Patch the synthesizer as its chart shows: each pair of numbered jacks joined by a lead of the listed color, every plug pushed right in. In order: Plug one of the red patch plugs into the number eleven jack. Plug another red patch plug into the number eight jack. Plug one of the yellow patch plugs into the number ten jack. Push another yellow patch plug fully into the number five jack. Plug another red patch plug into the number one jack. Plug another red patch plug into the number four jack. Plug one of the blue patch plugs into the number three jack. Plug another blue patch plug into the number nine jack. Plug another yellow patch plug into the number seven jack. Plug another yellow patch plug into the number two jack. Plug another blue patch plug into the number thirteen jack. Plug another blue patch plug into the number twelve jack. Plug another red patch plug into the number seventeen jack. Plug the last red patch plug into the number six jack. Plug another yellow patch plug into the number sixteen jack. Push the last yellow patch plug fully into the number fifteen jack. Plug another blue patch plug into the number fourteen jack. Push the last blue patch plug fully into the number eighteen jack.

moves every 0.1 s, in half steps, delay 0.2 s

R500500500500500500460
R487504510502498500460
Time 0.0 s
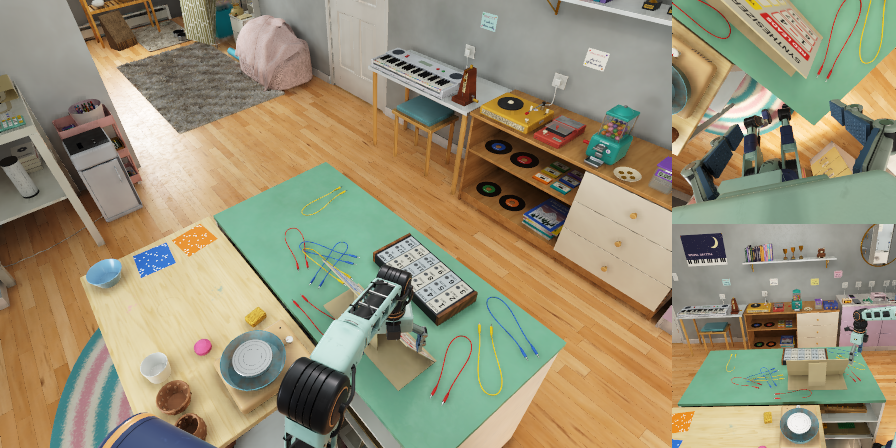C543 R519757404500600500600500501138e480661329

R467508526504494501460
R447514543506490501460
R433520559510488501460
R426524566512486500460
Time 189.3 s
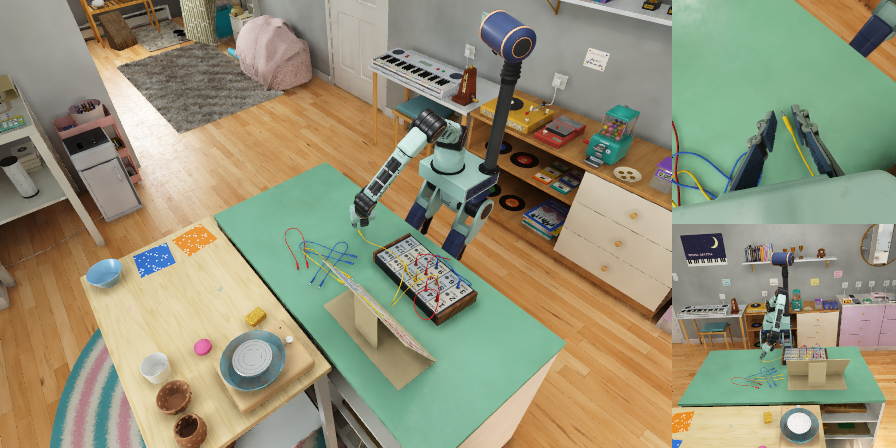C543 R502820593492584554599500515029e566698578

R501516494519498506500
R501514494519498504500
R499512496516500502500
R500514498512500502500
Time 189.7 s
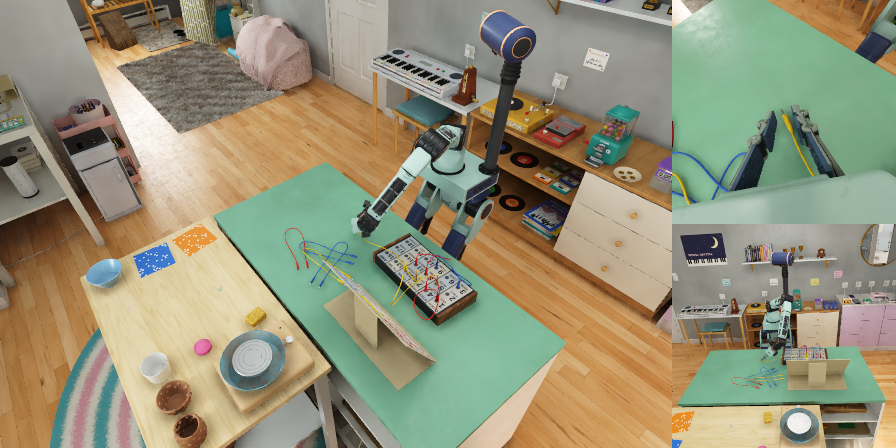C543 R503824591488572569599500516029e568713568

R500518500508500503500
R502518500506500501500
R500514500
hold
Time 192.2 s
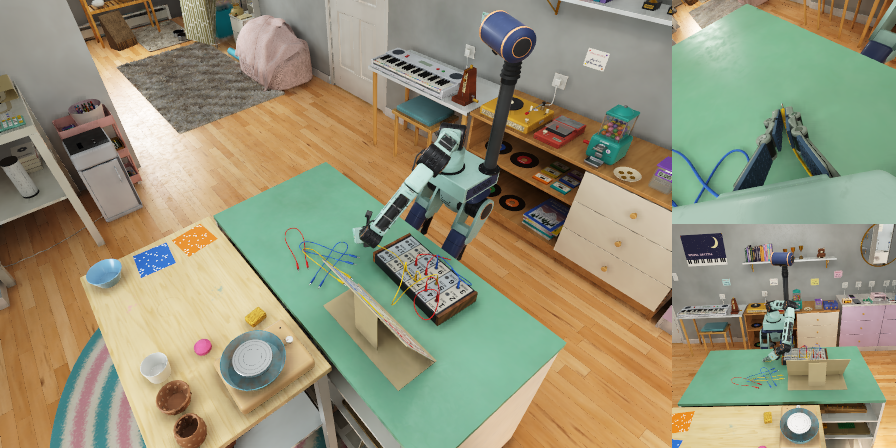C543 R503827589487564575599500517007e569721565

R521408477473490493500
R525402473471488492500
R527406472471488492500
R530404468470488490500
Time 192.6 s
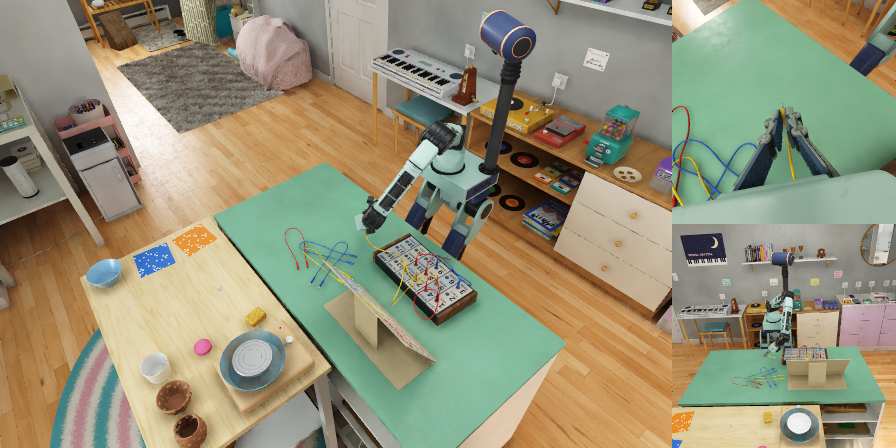C543 R506811586485575564597500522007e574700573

R537412461472488487500
R544422448472488487500
R554442436470488488500
R563464427470488486500
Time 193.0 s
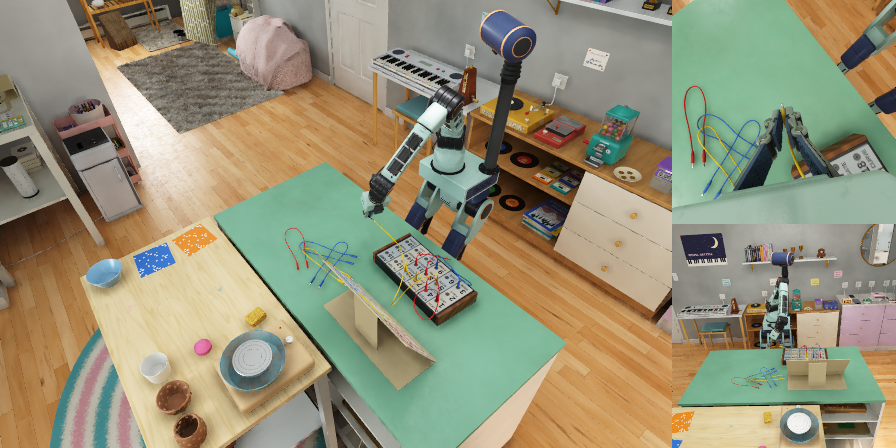C543 R514789578485590542594500533007e583675595

R568482421470486484500
R566496419470488484500
R568502417470488484500
R570504416469486482500
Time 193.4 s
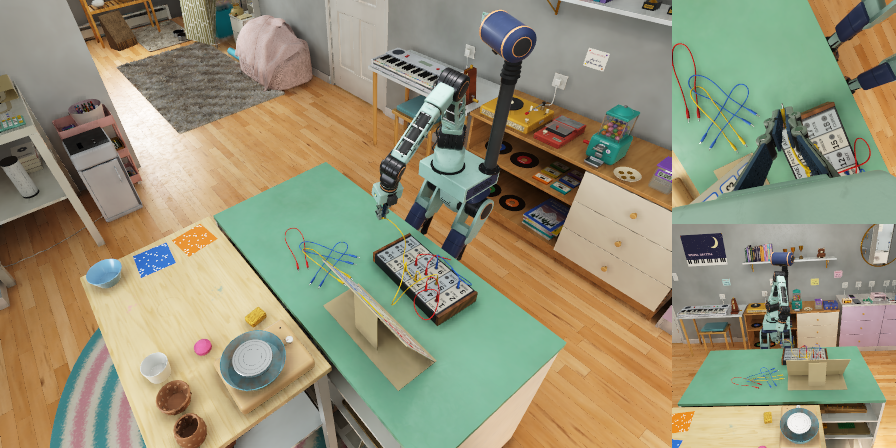C543 R527782561491598519591500542007e586669603

R570504416469486482500
R566504419469488482500
R566506417471488482500
R568506417471488480500
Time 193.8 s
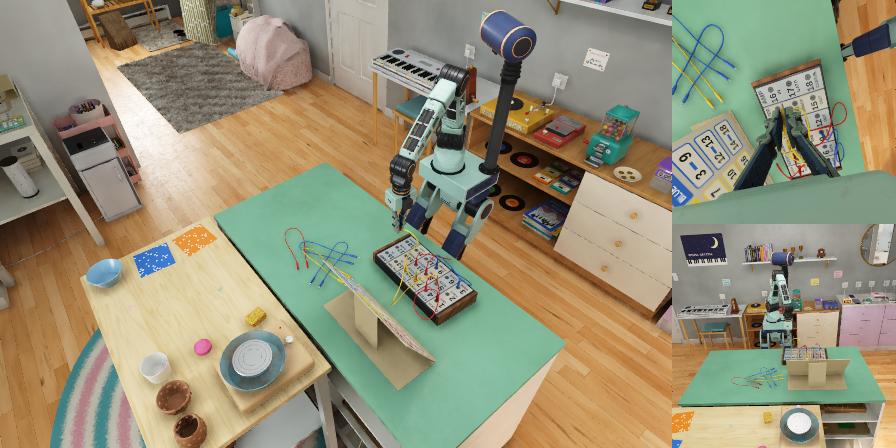C543 R540782545501600499587500550007e586668605

R568506417471488480500
R568506415471486478500
R564510417473486477500
R562520419475488477500
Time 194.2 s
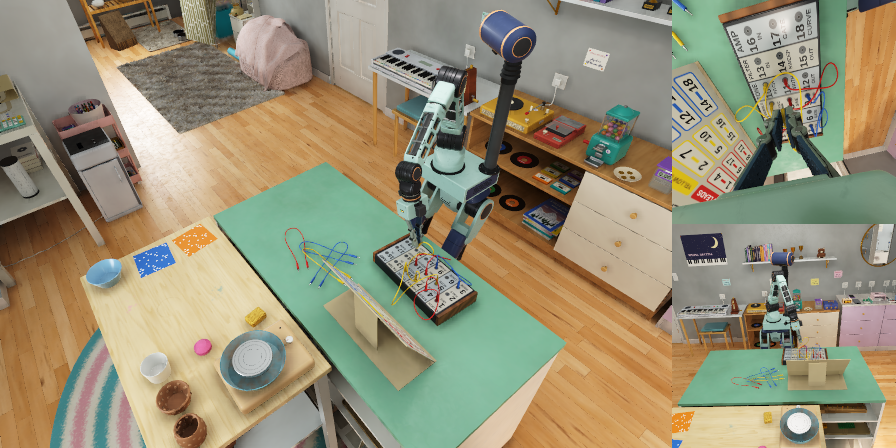C543 R554784527515597479581500558007e584669604

R559536424475488479500
R553556431475488477500
R541572446477490479500
R527576460482492482500
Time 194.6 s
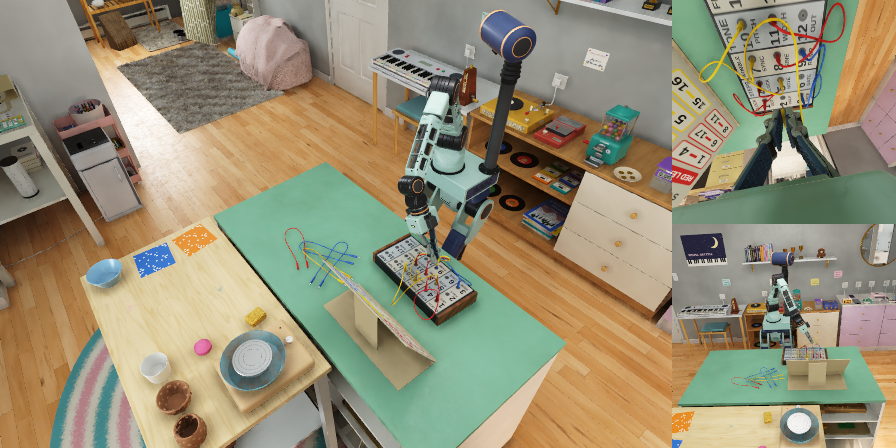C543 R569789507534586463574500567007e574678595

R517566476486496488500
R512554484493498493500
R507536493
R502518498
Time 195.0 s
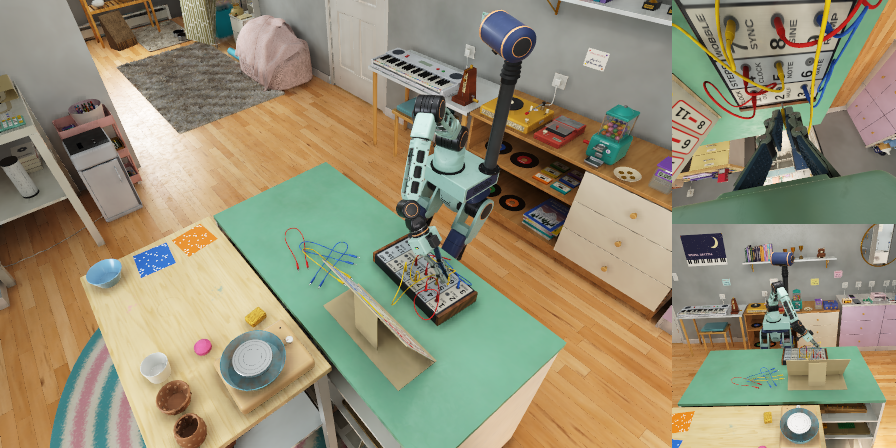C543 R574802499545578456570500571007e565687589

hold
hold
hold
R498504502498500498500
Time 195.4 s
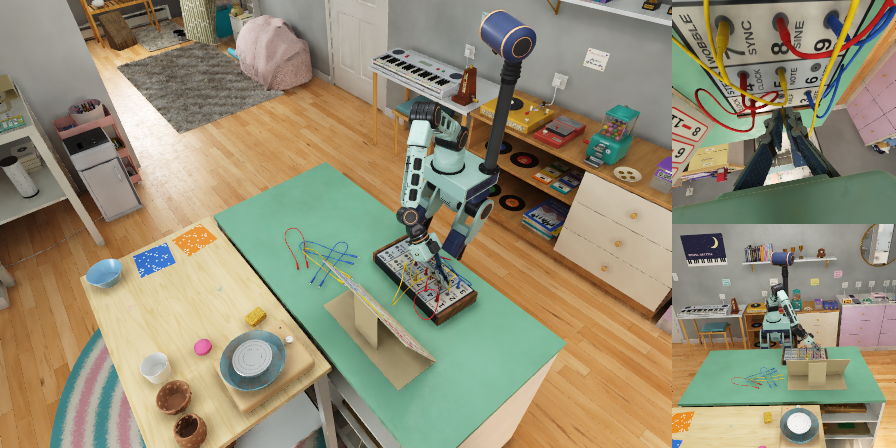C543 R575807498546577455570500571007e563690587

R494508503496500497500
R496510502
R498512502
R500510502
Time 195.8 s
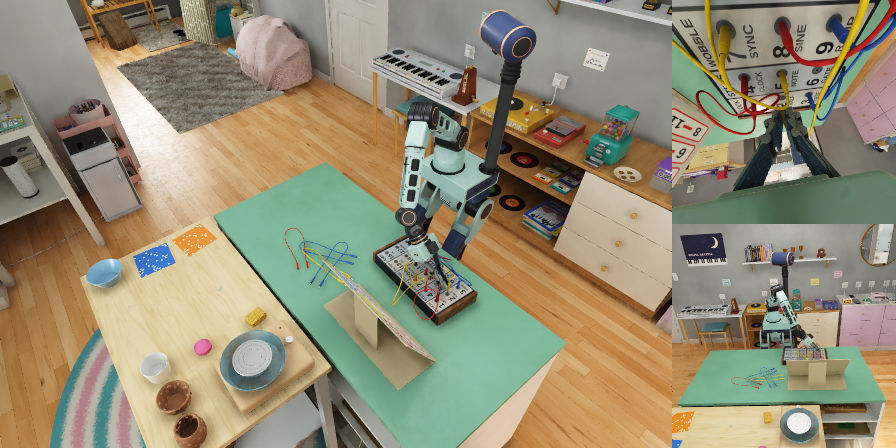C543 R574809499547575454570500571007e560691588

R500510500
R500508500
R502508500
R500508500
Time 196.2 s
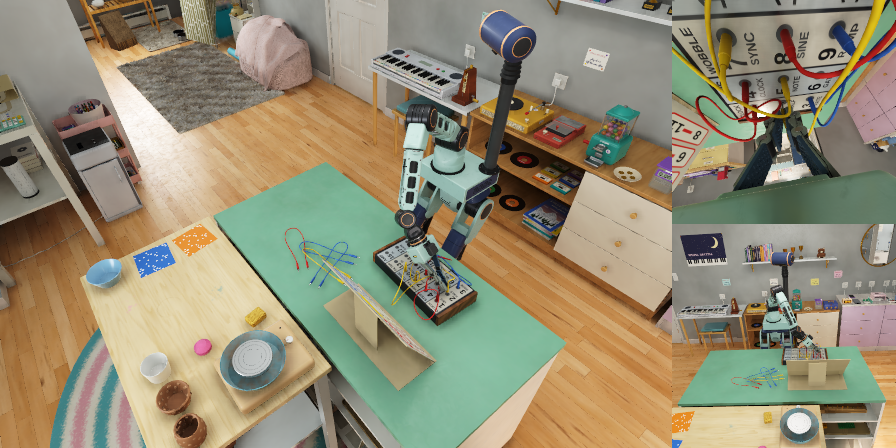C543 R574811499547575454570500571007e560692587

R500512500
hold
hold
R500500498
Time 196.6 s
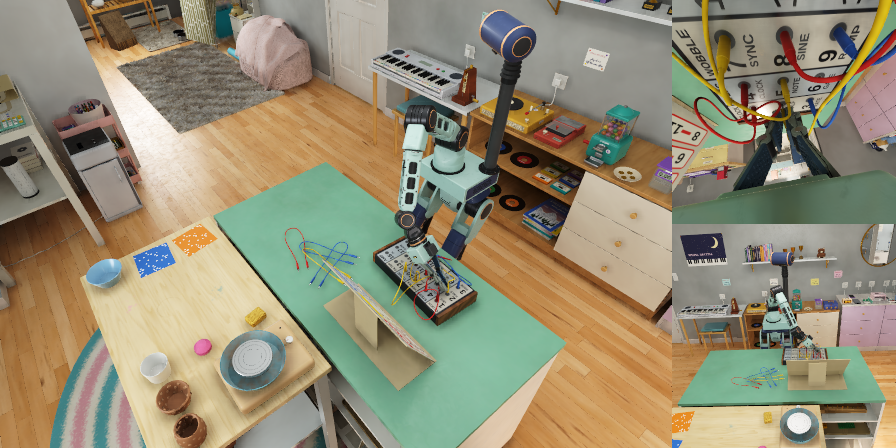C543 R574811499548575453570500571007e559693587

R500490498
R500484498
R500484498
R500490500
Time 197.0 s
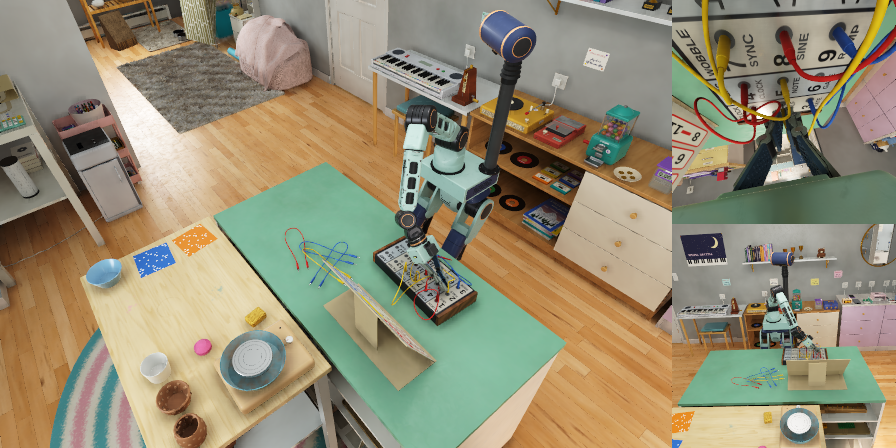C543 R574810499547575454570500571007e559693587

hold
hold
hold
R498506498
R498512498
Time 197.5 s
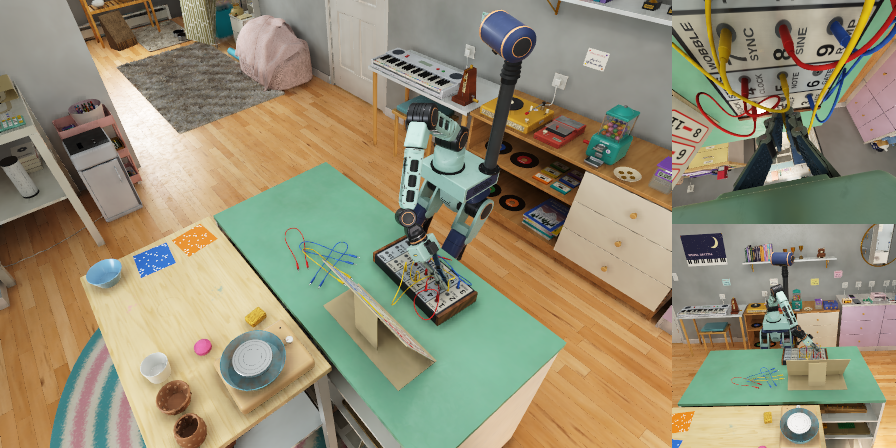C543 R574809499547575454570500571007e560691588

R500514498
R500510498
R500508500
R500512500
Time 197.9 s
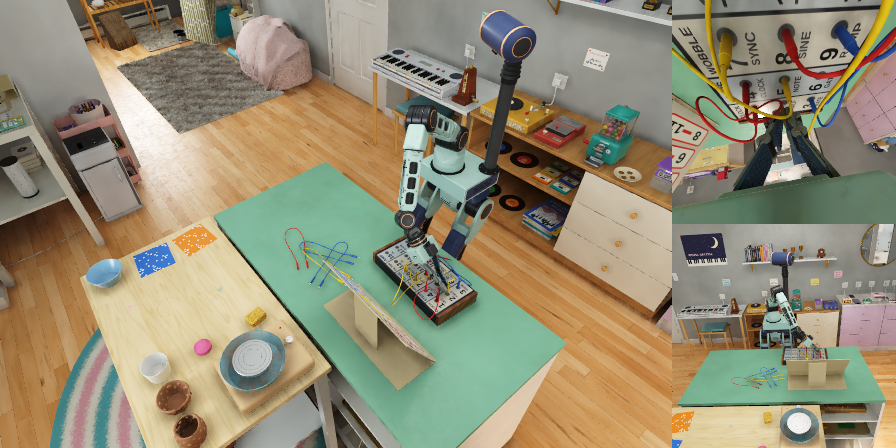C543 R574811499547575454570500571007e559693587

hold
hold
R500504500
R500498500
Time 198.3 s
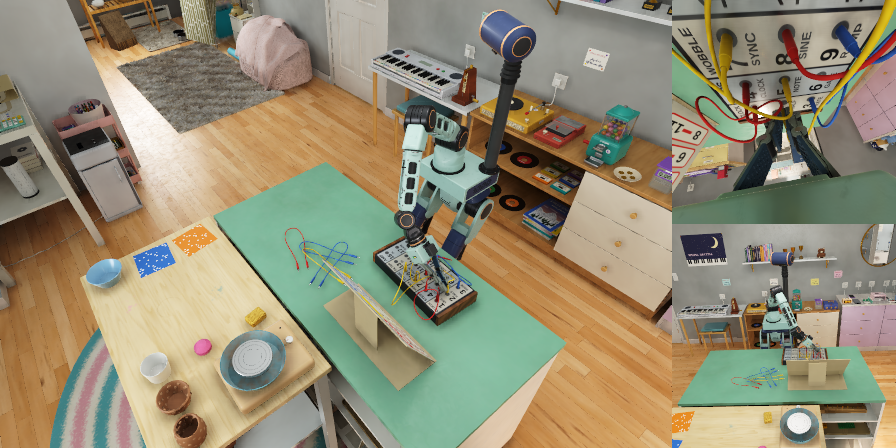C543 R574811499547574453570500571007e559693587

R500490500
R500484500
hold
hold
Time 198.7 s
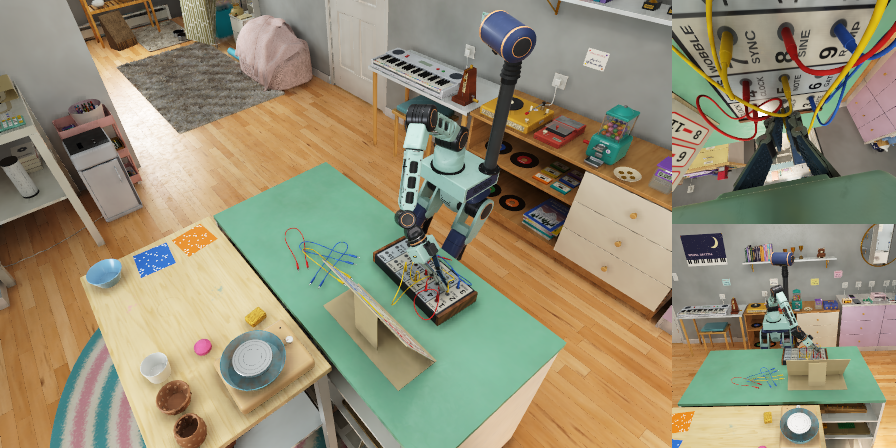C543 R574809499547575454570500571007e560692588

R500500500
hold
hold
R502500502
R505500505
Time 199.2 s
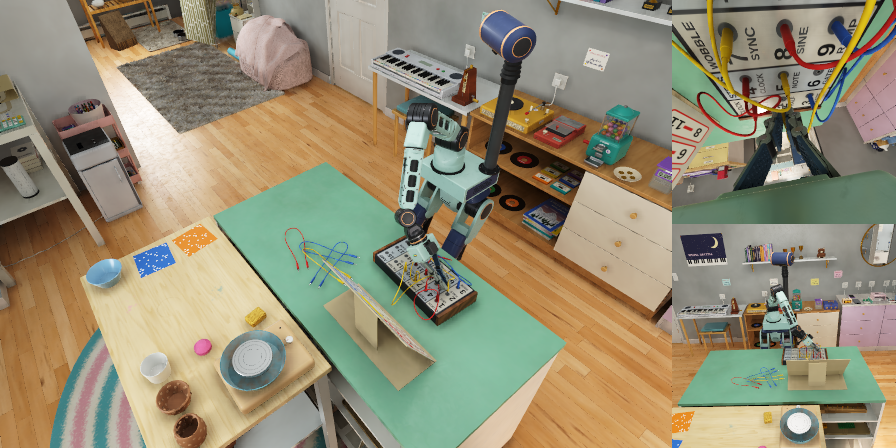C543 R574809499547575454570500571007e560691588

R504502503
R502506502
R500508500
R500508500
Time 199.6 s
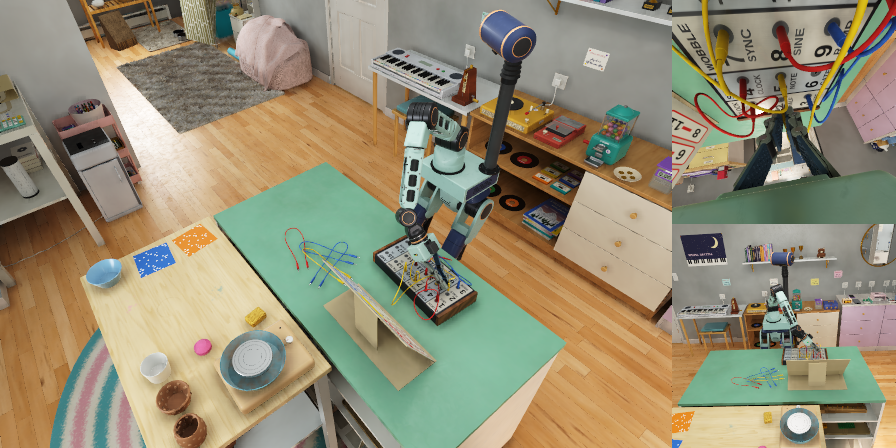C543 R575809499547575454570500571007e560691588

R500508500
R500510500
R500510500
R500510500
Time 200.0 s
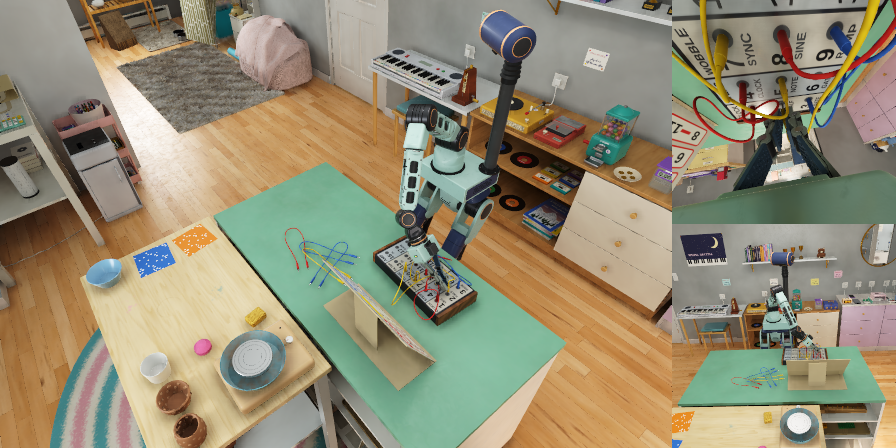C543 R575811499547575454570500571007e560692588

hold
hold
hold
R502506502511500511500
R504506499523500523500
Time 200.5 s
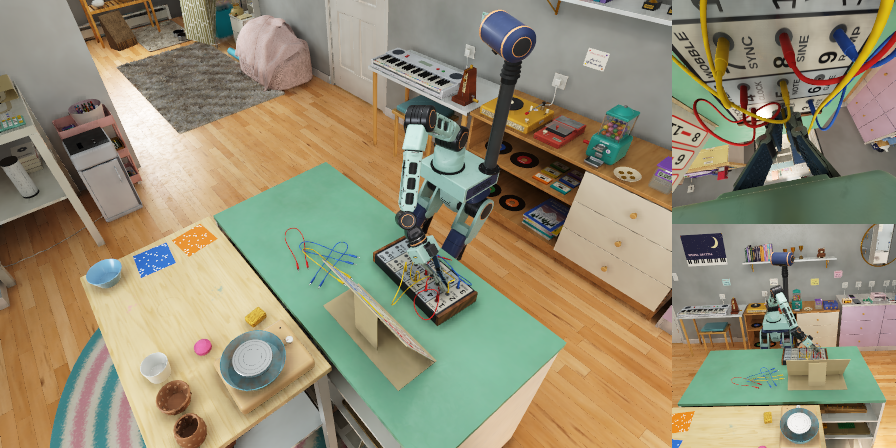C543 R574812499547575453570500571007e559693587

R504504499530500530500
R502502500528500529500
R500506502516500518500
R499510504
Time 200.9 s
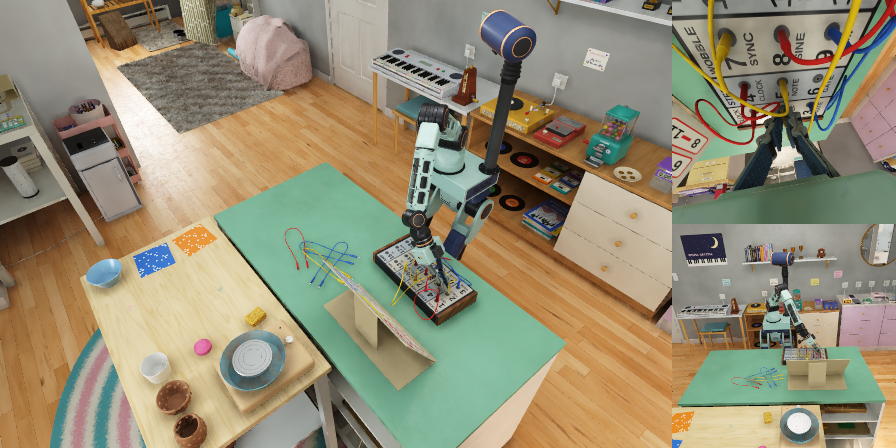C543 R575812499537586465570500571007e572690582

R499512504
hold
hold
R499514504
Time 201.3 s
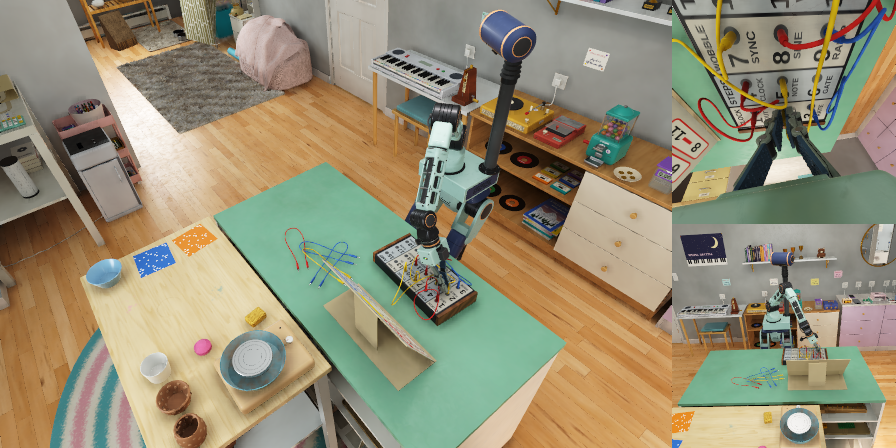C543 R575812498530590470570500571007e578689580

R499518504
R499522504
R499524504
hold
hold
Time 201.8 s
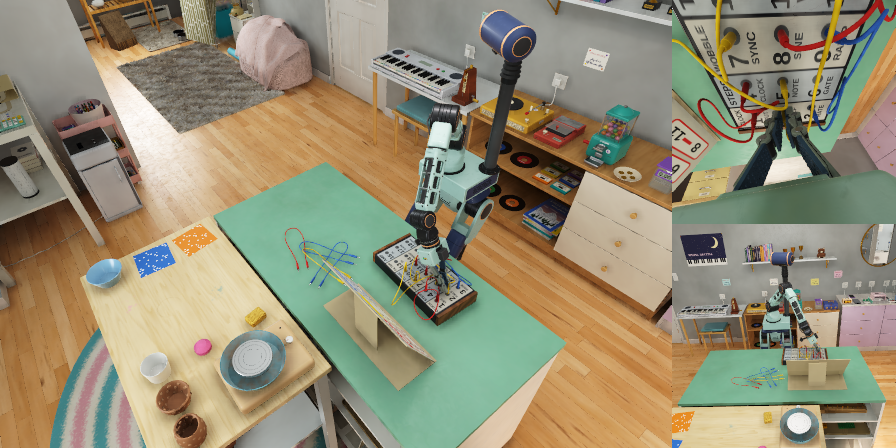C543 R575812499530590470570501571007e578690580

hold
R501510504
R501504504
R499500504
R499498504
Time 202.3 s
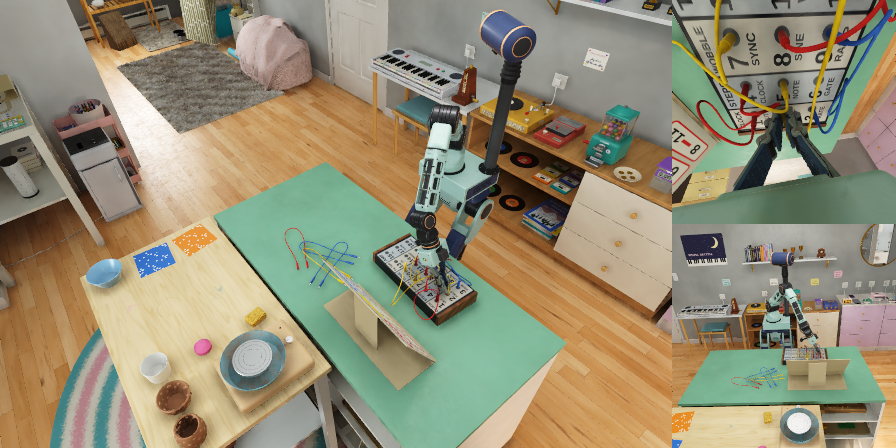C543 R575813498530591470570500571007e578690579

R499496504
R499494504
hold
hold
R499494504500500500511
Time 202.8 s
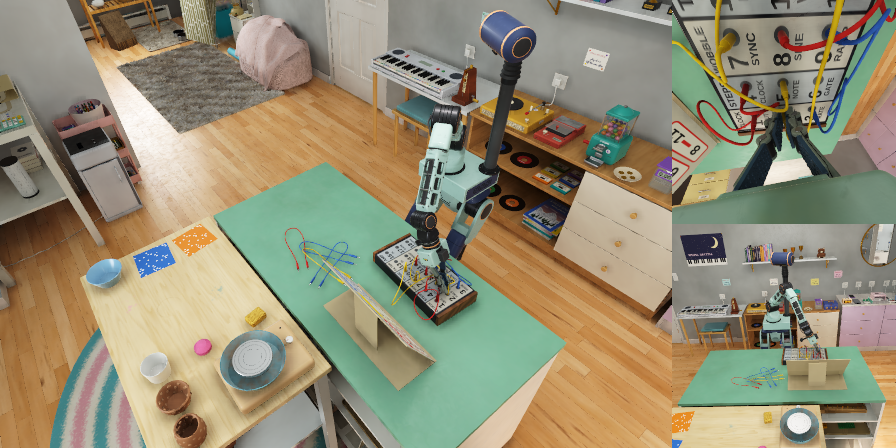C543 R575813498529591471570500571007e578690579

hold
hold
hold
R496486501
